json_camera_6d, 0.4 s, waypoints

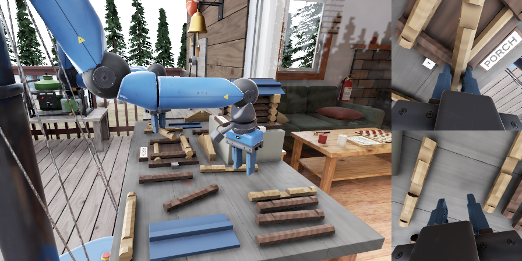R 143 107 643, 11 90 42, 64 26 -72, 36. L -153 -6 904, -1 95 31, -77 19 -61, 22. Base. Camera 362, 2 -95 -31
{"right": {"position": [0.143, 0.107, 0.643], "rotation": [0.762, -0.343, 0.549, 0.639, 0.259, -0.725], "gripper": 0.036}, "left": {"position": [-0.153, -0.006, 0.904], "rotation": [0.637, 0.246, -0.730, -0.771, 0.190, -0.608], "gripper": 0.022}, "base": [0.000, 0.000, 0.000]}

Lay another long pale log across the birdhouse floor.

{"right": {"position": [0.207, 0.140, 0.569], "rotation": [0.942, -0.238, 0.235, 0.301, 0.297, -0.906], "gripper": 0.036}, "left": {"position": [-0.154, 0.021, 0.866], "rotation": [0.307, 0.302, -0.902, -0.951, 0.075, -0.299], "gripper": 0.000}, "base": [0.000, 0.000, 0.000]}
